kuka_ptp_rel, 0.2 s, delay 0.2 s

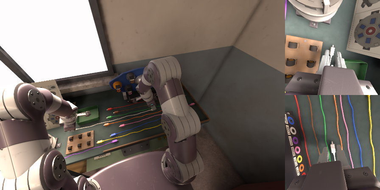R joints -5 31 9 110 -34 37 123, 436 -229 41, 0 -34 -94, -100 -1 0, 25. L joints 6 18 21 114 -53 24 135, 425 299 53, 16 35 -92, 99 1 17, 20. Torso joints 630. Base. Camera 17 -22 684, 64 -19 -75, -29 -96 0

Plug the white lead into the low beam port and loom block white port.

R: PTP_REL {A1 0.04, A2 0.74, A3 0.36, A4 -0.45, A5 -0.29, A6 -0.30, A7 0.86}
L: PTP_REL {A1 0.00, A2 0.38, A3 0.70, A4 -0.57, A5 -0.96, A6 -0.29, A7 1.05}
